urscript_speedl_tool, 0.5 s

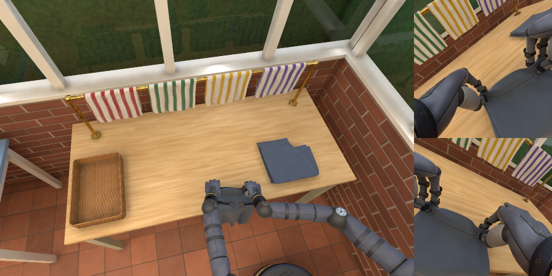R 238 1226 380, -22 96 19, 1 -20 98, 0, tips 14 38 125, 22 50 126, 9 54 128, -13 47 122, -28 49 109. L 95 1221 383, 15 97 19, -4 20 -98, 0, tips 15 -37 124, 21 -50 125, 9 -52 127, -13 -47 122, -28 -49 109. Base. Camera 1273, 3 87 50, 100 -3 0

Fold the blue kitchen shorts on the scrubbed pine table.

speedl(in_tool([0.000, 0.000, 0.000, 0.00, 0.00, 0.00]), a=5) # right
rq_move(255) # right
set_thumb([0.000, 0.000, 0.000]) # right
set_index([0.000, 0.000, 0.000]) # right
set_middle([0.000, 0.000, 0.000]) # right
set_ring([0.000, 0.000, 0.000]) # right
set_little([0.000, 0.000, 0.000]) # right
speedl(in_tool([0.000, 0.000, 0.000, 0.00, 0.00, 0.00]), a=5) # left
rq_move(255) # left
set_thumb([0.000, 0.000, 0.000]) # left
set_index([0.000, 0.000, 0.000]) # left
set_middle([0.000, 0.000, 0.000]) # left
set_ring([0.000, 0.000, 0.000]) # left
set_little([0.000, 0.000, 0.000]) # left
set_base([0.153, -0.001, -0.032])
